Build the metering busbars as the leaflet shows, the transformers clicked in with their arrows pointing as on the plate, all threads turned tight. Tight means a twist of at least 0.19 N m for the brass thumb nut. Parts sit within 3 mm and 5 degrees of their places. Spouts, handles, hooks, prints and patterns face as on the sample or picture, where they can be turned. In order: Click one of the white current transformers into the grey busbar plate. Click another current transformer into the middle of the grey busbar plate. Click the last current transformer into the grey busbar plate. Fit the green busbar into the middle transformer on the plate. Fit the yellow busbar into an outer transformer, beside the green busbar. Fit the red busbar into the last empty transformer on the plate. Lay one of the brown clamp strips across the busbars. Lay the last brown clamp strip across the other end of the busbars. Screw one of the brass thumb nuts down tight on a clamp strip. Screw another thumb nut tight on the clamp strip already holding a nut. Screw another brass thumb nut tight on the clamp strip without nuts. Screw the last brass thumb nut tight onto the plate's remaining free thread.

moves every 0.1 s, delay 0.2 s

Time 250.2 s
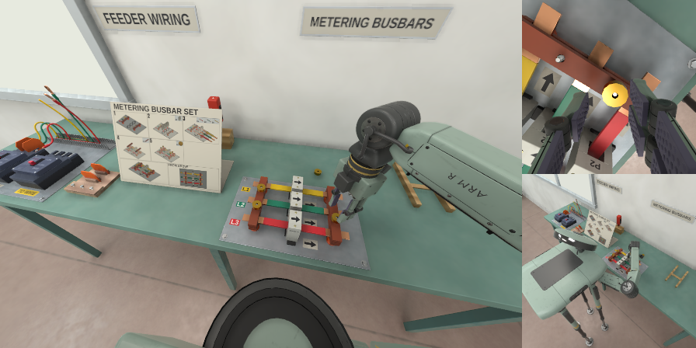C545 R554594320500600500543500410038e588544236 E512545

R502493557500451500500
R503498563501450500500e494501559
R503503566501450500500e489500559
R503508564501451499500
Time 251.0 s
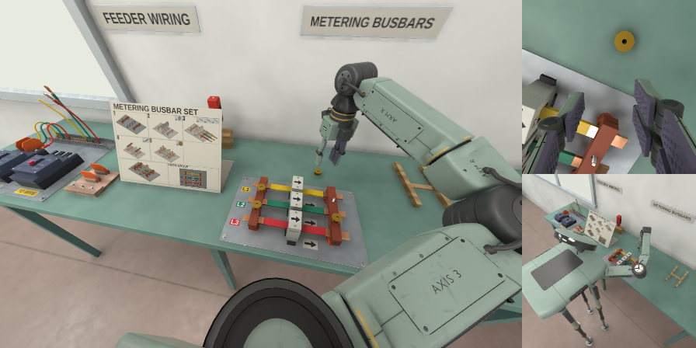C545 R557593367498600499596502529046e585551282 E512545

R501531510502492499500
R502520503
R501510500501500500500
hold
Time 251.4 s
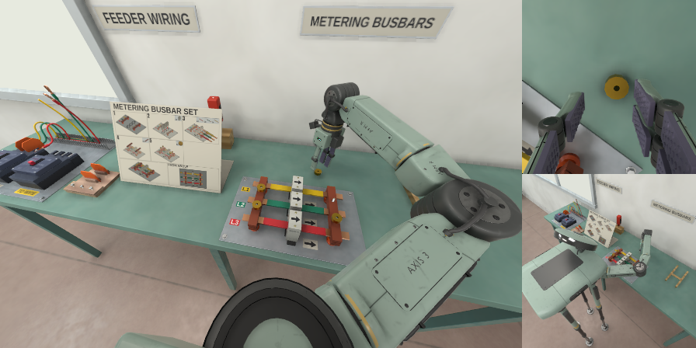C545 R557607376499600500586500551046e583560291 E512545

hold
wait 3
R500501501
hold
R500501500
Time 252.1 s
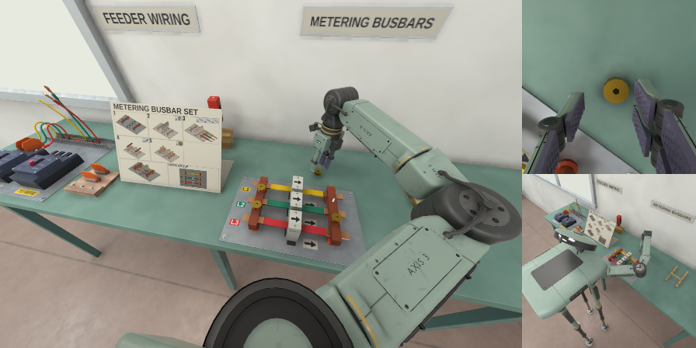C545 R557608376499600500586500551046e583561291 E512545

hold
hold
R502504502500496500500
R503509503500493499500
R503514503500494499500
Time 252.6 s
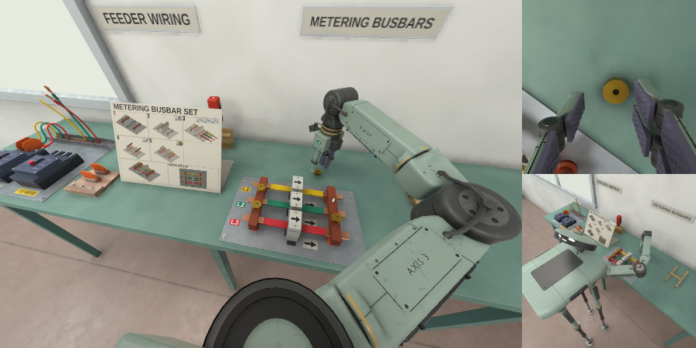C545 R558609377499600500585500553046e583562291 E512545

R502516502500496500500
R501513501
R500508500
hold
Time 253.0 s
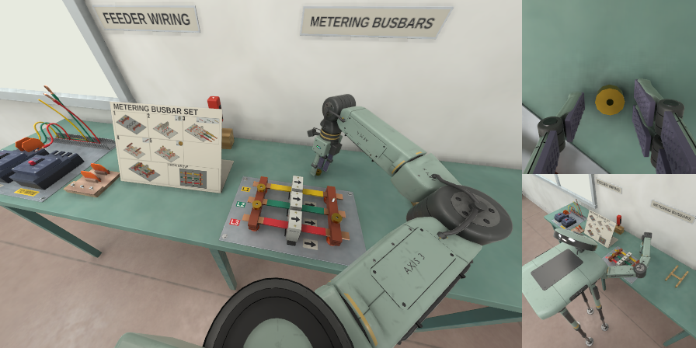C545 R558615378500600500581500558046e583564291 E512545

R500501500
hold
R500500500500500500473
hold
hold
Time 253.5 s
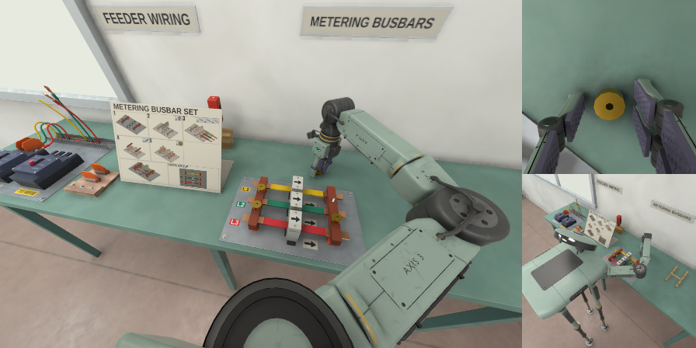C545 R558616378500600500581500558046e583565291 E512545

hold
hold
hold
hold
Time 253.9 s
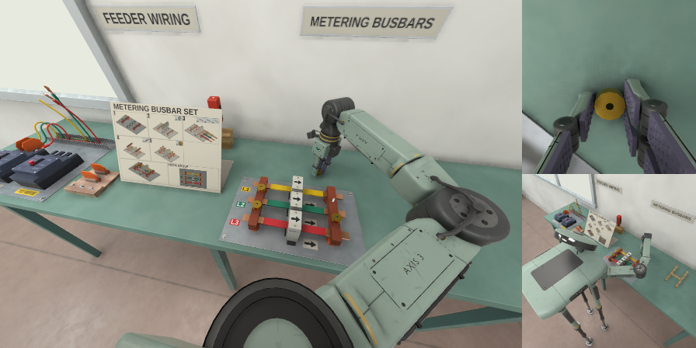C545 R558616378500600500581500558026e583565291 E512545

hold
R500500500500500500492
hold
hold
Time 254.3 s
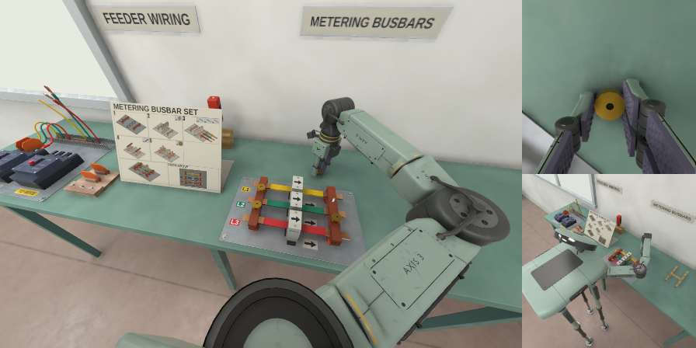C545 R558616378500600500581500558026e583565291 E512545

hold
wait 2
R500495500500494500500
R500489500500486500500
R500479498500474500500
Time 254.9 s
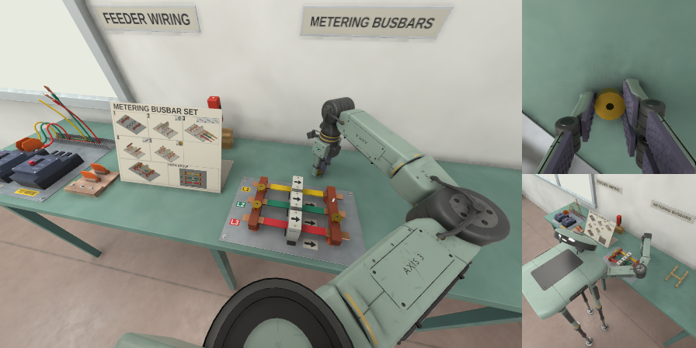C545 R558616378500600500581500559026e583565291 E512545

R500471495500464500500
R500468491500456500500e499480496
R500469488499451500500e500478491
R500472483499449500500e502481486
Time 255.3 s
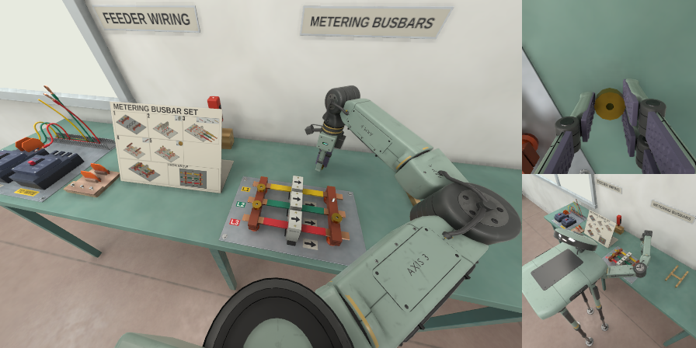C545 R558604376500600500540500592026e583559290 E512545

R500476478500449500500e504480480
R500481473500449500500e507487476
R500485468500448500500e509493474
R500490464499448500500e509492469
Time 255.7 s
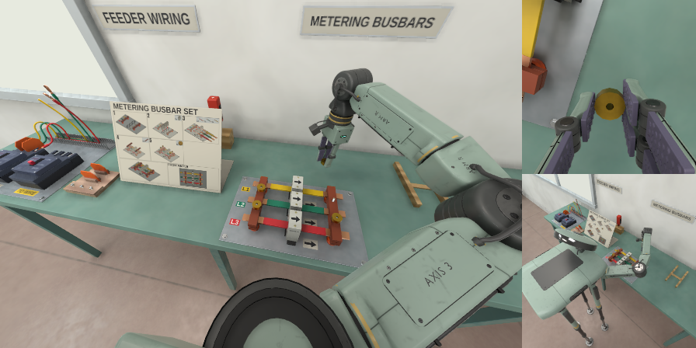C545 R558594368500600501475500597026e584552284 E512545

R500493460499449500500e509496467
R499495457499449500500e508494462
R499496456499448501500e507498462
R500497460499453500500e507506468
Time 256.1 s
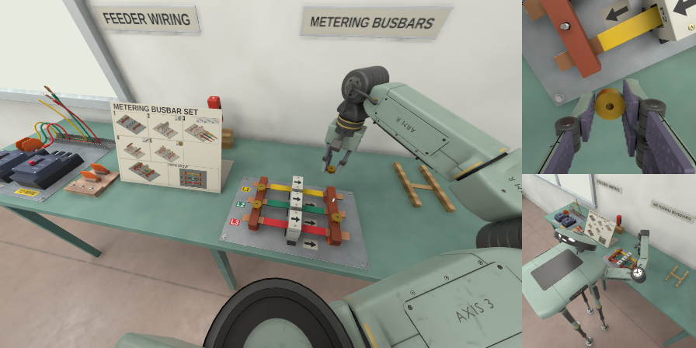C545 R558590350500600501410500544026e589549267 E512545

R500498467499461500500
R500499478499473500500
R500499486499483500500
R500500494499492500500
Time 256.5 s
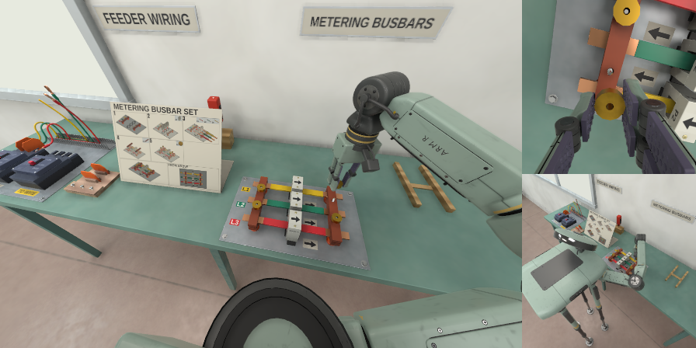C545 R558589336500600500400500490026e591551256 E512545

R500500498
hold
hold
R500505501
R500512501500499500500
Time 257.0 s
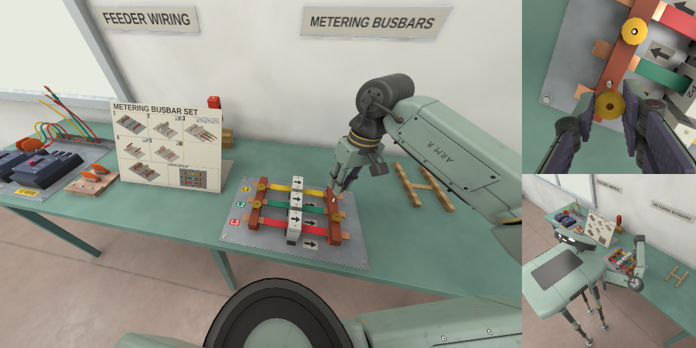C545 R558589333500600499402500480026e592553254 E512545

R500518500
R500521499500499501500
R500517500
R500511500
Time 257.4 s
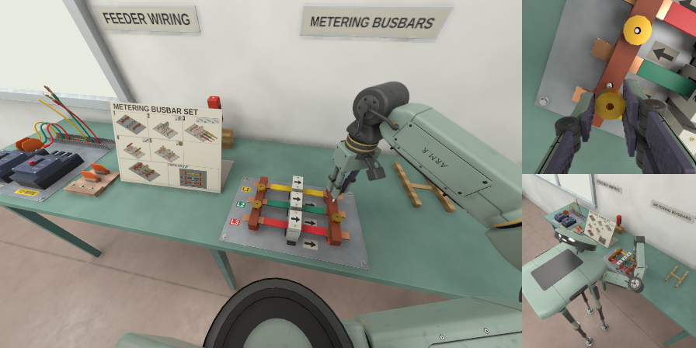C545 R558595334500600499402500479026e593558254 E512545

R500507500
R500507500
R500506500
R500505500
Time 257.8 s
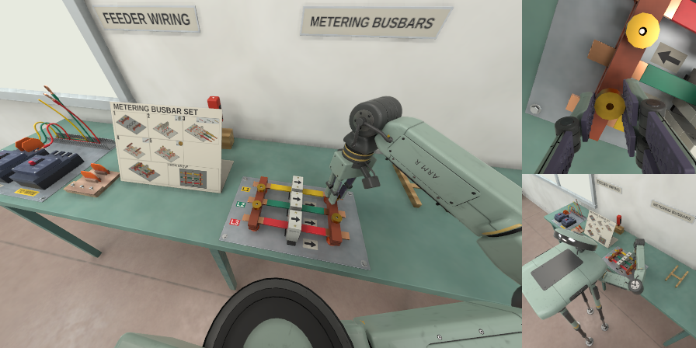C545 R558600334500600499402500478026e593560253 E512545

R500503500
hold
hold
R499501500500524500500
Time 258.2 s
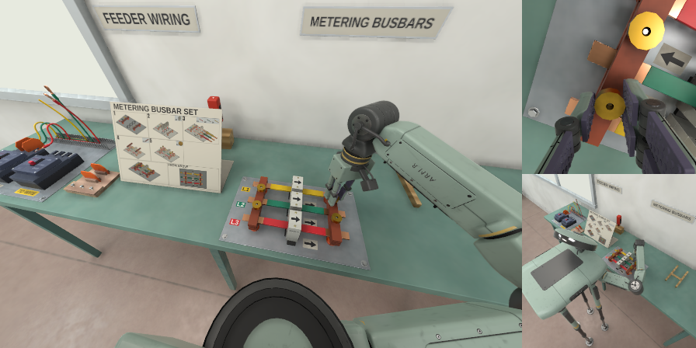C545 R558601334500600499402500478026e593560253 E512545

R499500500500549500500e497483494
R499500500500558500500
R499500500500559500500
R499500500500560500500
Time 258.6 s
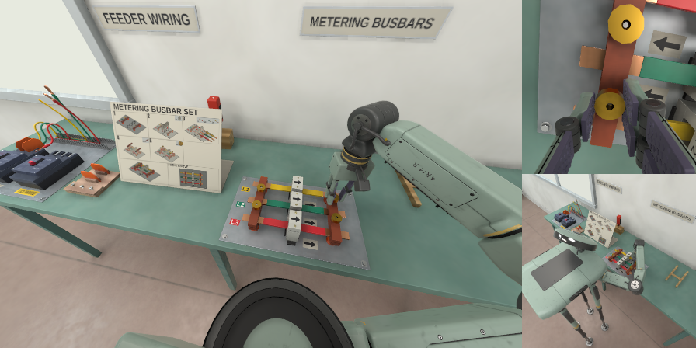C545 R558601334500600499403500524025e592555252 E512545

R499500500500559500500
R499500500500559500500
R499500500500559500500
R499500500500560500500e497491498
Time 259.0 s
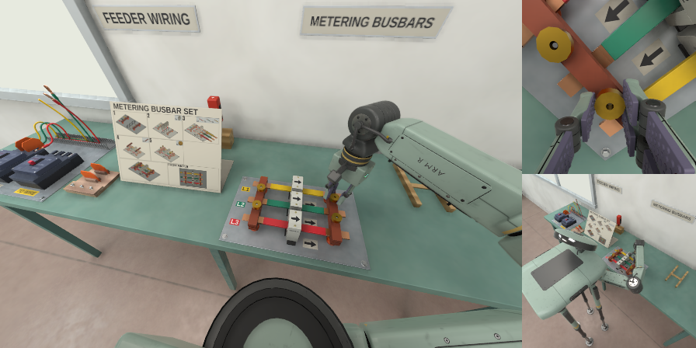C545 R558601333499600500448500585025e591548250 E512545

R499500500500560500500e501502501
R499500500500559500500e501502501
R499500501500559500500e500501501
R499500501500560500500e500500500
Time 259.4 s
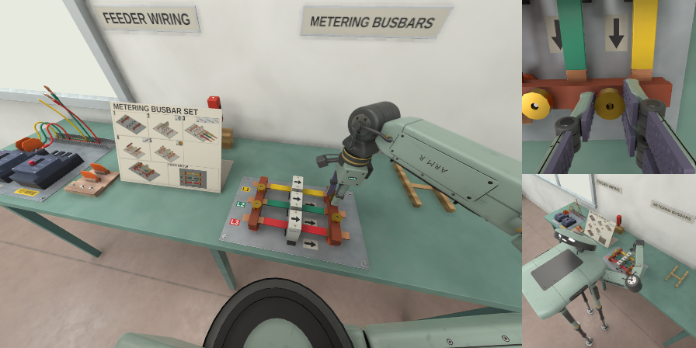C545 R557601333499600500533500594025e589544249 E512545

R499500501500560500500e500500501
R500500500500560500500e500500501
R500500500500560500500e501502501
R500500500500559500500e499498501
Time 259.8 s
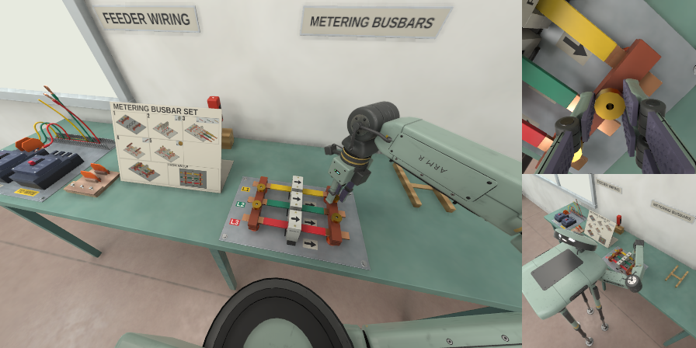C545 R557601334500600501594500535025e589544249 E512545

R500501500500559500500e500501502
R500501500500559500500e500500501
R500501500500559500500e500501501
R500501500500560500500e499499501
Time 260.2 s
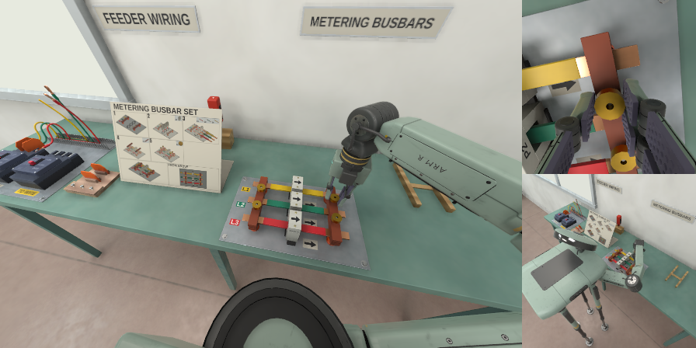C545 R558602334500600501586500449025e589544249 E512545

R500501500500560500500e500501501
R500501500500560501500e500499500
R500501500500559501500e501502500
R499501500500560500500e500500500
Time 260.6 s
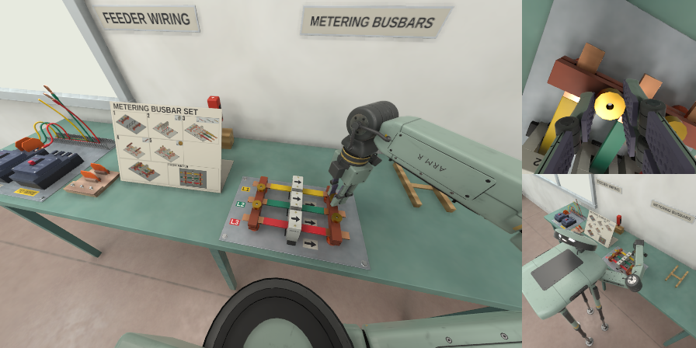C545 R558601334501600500515500401025e589544249 E512545

R499501500500556500500
R499501500500534500500
R499501500500512500500
hold
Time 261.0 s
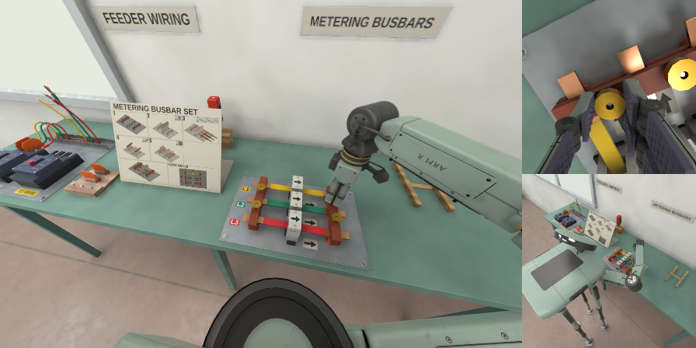C545 R558601334500600500430500429025e588541249 E512545

hold
R500500500500500500500
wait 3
R500500500500500500510
R500500500500500500506
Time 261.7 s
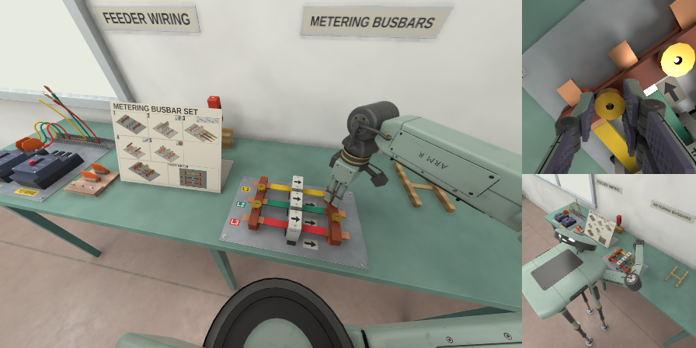C545 R558601334500600500426500433025e588540249 E512545

hold
R500500500
R500500500500498500500
R500500500500479500500
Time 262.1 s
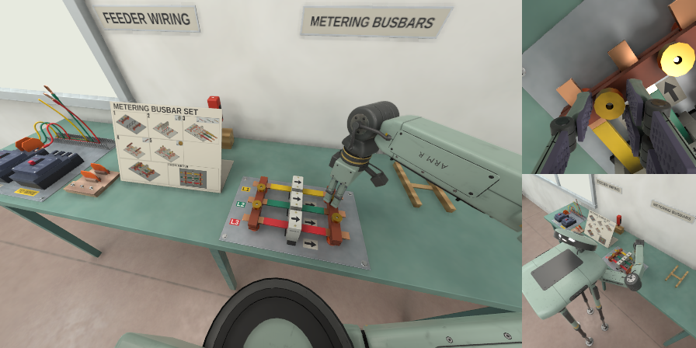C545 R558601334500600500426500433032e588540249 E512545

R499501500500456500500
R499502501500444500500
R500501501500441500500e508525506
R500500500500441500500
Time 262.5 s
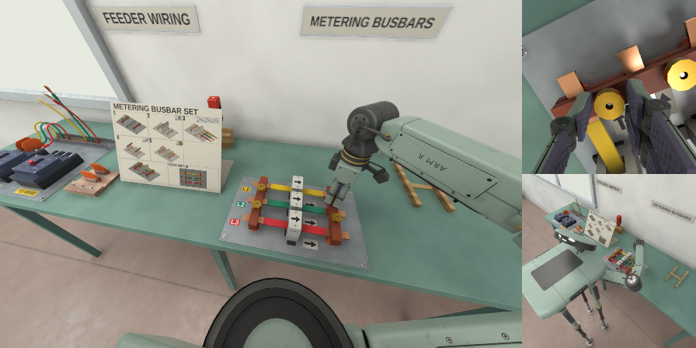C545 R558602334500600500451500413032e589544249 E512545

R499500500500441500500
R499500500500440500500
R500500500500441500500e501504500
R500500500500441500500
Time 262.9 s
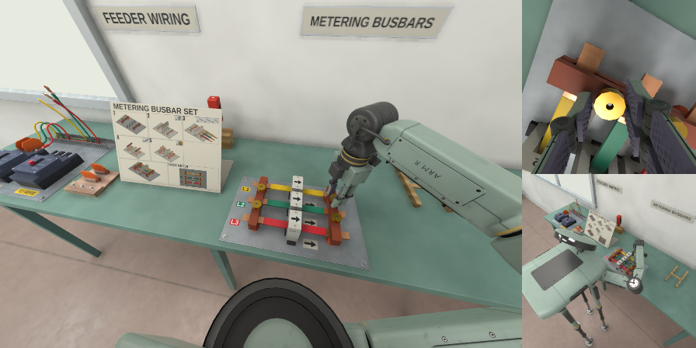C545 R557602334500600500547500412032e592556252 E512545

R499500500500441500500e500499499
R499500500500440500500e500498498
R500500499500440500500e500498498
R500500500500440500500e500499499
